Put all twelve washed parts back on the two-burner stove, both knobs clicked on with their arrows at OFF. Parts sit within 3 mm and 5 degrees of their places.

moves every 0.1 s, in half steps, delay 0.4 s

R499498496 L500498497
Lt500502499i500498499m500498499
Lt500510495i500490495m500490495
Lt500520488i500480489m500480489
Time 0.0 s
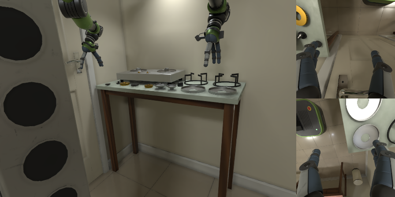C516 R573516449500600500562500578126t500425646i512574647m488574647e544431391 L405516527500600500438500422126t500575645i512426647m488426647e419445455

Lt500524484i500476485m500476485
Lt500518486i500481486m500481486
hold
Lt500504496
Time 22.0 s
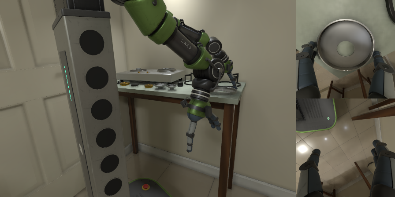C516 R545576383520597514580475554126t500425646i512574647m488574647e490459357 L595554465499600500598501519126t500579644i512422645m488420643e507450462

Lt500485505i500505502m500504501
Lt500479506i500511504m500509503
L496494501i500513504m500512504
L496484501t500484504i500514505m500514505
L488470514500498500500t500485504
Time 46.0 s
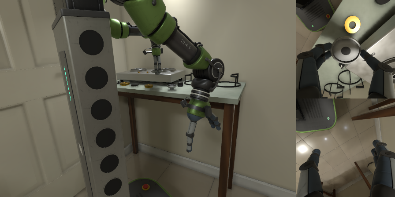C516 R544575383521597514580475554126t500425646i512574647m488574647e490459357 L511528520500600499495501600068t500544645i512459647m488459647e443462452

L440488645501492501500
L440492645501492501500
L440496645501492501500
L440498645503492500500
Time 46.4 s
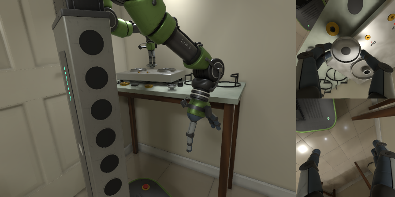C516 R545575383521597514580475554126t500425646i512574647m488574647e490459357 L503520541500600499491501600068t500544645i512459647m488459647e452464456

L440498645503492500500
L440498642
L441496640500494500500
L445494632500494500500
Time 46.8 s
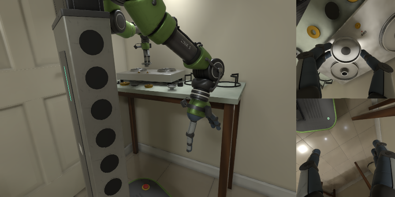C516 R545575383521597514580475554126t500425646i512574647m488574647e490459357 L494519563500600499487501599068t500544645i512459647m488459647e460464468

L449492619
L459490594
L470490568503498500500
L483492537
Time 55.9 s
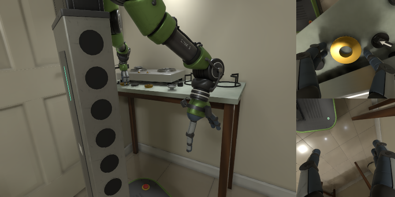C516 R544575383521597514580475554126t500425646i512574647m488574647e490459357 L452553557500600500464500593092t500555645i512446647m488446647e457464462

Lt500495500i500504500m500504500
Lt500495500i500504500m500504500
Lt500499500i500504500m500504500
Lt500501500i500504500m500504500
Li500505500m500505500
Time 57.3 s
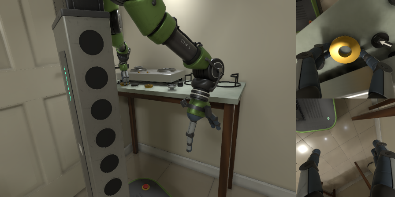C516 R544575383521597514580475554126t500425646i512574647m488574647e490459357 L452553557500600500464500593068t500542645i512457647m488457647e457464462

L505382509
L512368522502500496500
L520364536
L531376558502500496500
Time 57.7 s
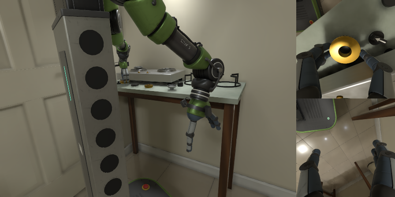C516 R544575383521597514580475554126t500425646i512574647m488574647e490459357 L453547558500600500464500593068t500542645i512457647m488457647e457464460

L543394583502500496500
L553424603502500493500
L560454619
L564482626502500493500
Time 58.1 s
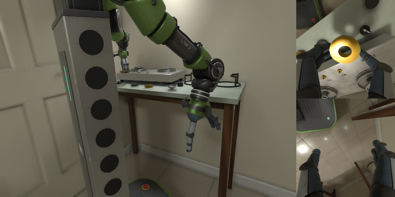C516 R544575383521597514580475554126t500425646i512574647m488574647e490459357 L454528561502600501464500593068t500542645i512457647m488457647e457464458

L566500629
L565508625
L559508614503500497500
L549504596
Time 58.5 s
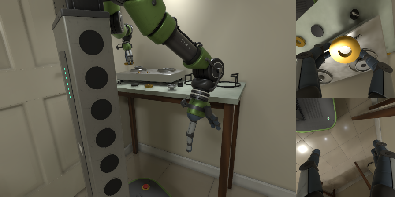C516 R544575383521597514580475554126t500425646i512574647m488574647e490459357 L463517577505600502464500593068t500542645i512457647m488457647e458464471

L538496571503500497500
L525492545
L513492523
hold
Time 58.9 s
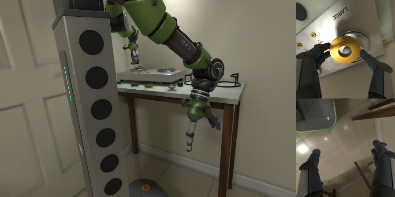C516 R545575383521597514580475554126t500425646i512574647m488574647e490459357 L472519597506600502464500593068t500542645i512457647m488457647e461459492

hold
hold
hold
hold
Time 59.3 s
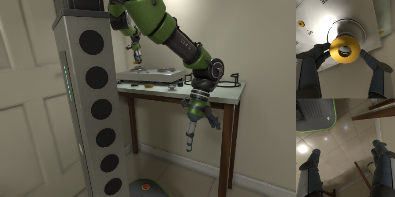C516 R545575383521597514580475554126t500425646i512574647m488574647e490459357 L477518604507600503464500593068t500542645i512457647m488457647e464455501

hold
L499496496
L497494494
hold
L499494496
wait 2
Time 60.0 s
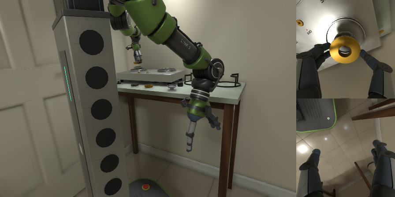C516 R545575383521597514580475554126t500425646i512574647m488574647e490459357 L477518605507600503464500593068t500542645i512457647m488457647e464455502

L500496497
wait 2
L500504497
L501514499
L500526500
L500532500
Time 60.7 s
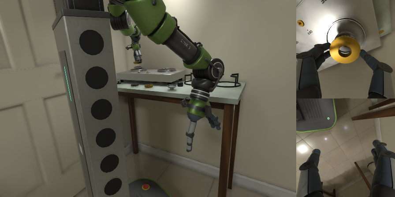C516 R545575383521597514580475554126t500425646i512574647m488574647e490459357 L477518605507600503464500593068t500542645i512457647m488457647e464455501

L500530500
L500522497500498500500
L496512496
L495506494
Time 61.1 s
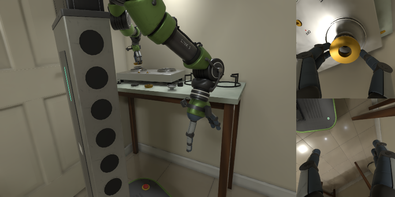C516 R545575383521597514580475554126t500425646i512574647m488574647e490459357 L477521605507600503464500593068t500542645i512457647m488457647e464455502

L495504494498500504500
L499504496497500508500
L501504499495500513500
L506504500495500513500
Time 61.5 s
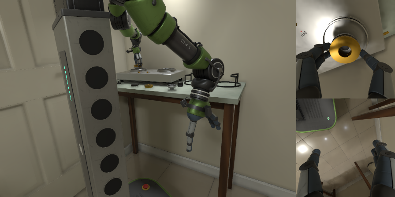C516 R545575383521597514580475554126t500425646i512574647m488574647e490459357 L477525605507600503464500593068t500542645i512457647m488457647e464455503

hold
hold
hold
hold
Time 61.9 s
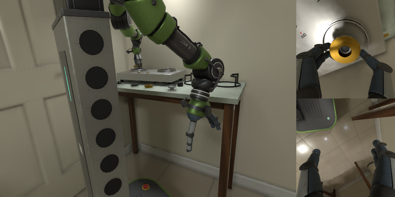C516 R544575383521597514580475554126t500425646i512574647m488574647e490459357 L476526605503600501463500593068t500542645i512457647m488457647e465454504

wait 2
Lt500491499i500508499m500508499
L500494497t500501500i500501500m500501500
L500480497t500501500i500498500m500498500
L500462492t500502500i500497500m500497500
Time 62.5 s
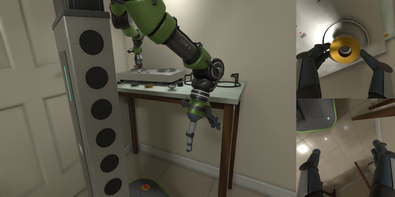C516 R544575383521597514580475554126t500425646i512574647m488574647e490459357 L477526605500600500464500593068t500542645i512457647m488457647e466453506

L496448463t500503500i500496500m500496500
L495446429t500508500i500493500m500492500
L494458392499500501500t500508500
L493470371
L492486358497500500500
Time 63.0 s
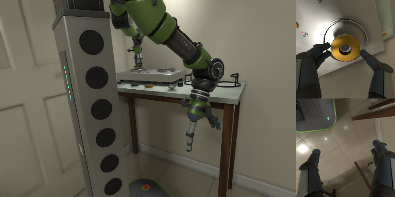C516 R545575383521597514580475554126t500425646i512574647m488574647e490459357 L477523605500600500463500593073t500545645i512455647m488455647e466453505

L491496354
L490510355
L491520357
L491534359
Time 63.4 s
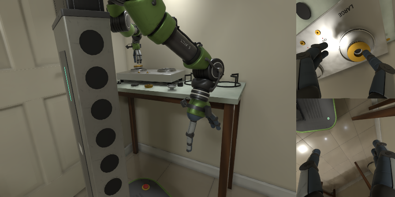C516 R544575383521597514580475554126t500425646i512574647m488574647e490459357 L476517589500600500463500593087t500553645i512449647m488448647e464459491

L492546364
L490564374499500499500
L491580386
L493590409
